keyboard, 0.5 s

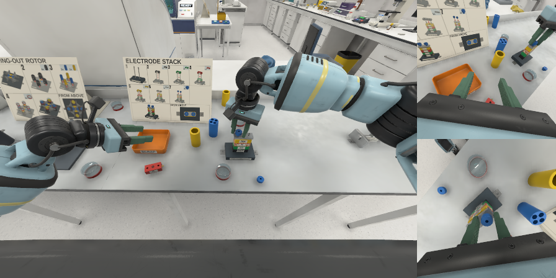R 113 369 359, 0 100 0, -87 0 49, 32. L -218 340 323, 58 57 57, 70 0 -71, 56. Base. Head 0 49. Camera 499, 0 75 66, 100 0 0

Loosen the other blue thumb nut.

R> e57
